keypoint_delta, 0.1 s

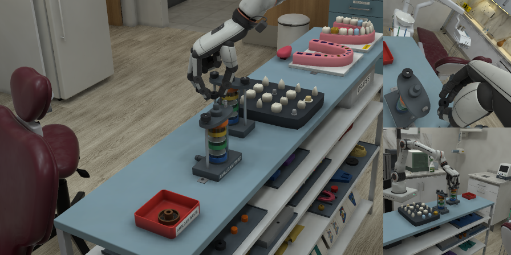R 32 614 1387, 0 100 0, -100 0 6, 17, tips 21 46 176, 34 84 178, 9 86 178, -14 59 80, -31 59 72. Base. Camera 802, -2 46 89, 100 5 0

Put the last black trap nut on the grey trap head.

R521474471485500497515500501t501509498i499495499m500496499r499502499l500500500
